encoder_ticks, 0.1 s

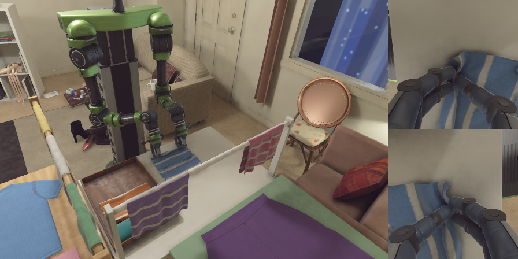R joints -34 -5 116 -23 -81 -144, 427 -38 25, -3 0 -100, -100 9 3, 0, tips 0 -9 145, 12 3 147, -12 3 147. L joints -18 -9 120 -12 -75 -162, 442 124 25, -3 0 -100, 100 2 -3, 0, tips 0 9 146, 12 -6 148, -12 -5 147. Torso joints 551. Base. Camera 1385 -536 1004, -63 50 -59, 60 80 5
1665,1995,3367,1786,1130,414,0,0,-9,145,12,3,147,-12,3,147,1841,1948,3414,1911,1196,209,0,0,9,146,12,-6,148,-12,-5,147,551,0,0,2048

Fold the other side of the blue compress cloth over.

1681,2027,3375,1808,1078,382,0,0,14,134,12,-16,138,-12,-14,138,1852,1983,3421,1927,1133,189,0,0,-14,133,12,15,137,-12,13,137,551,0,0,2048
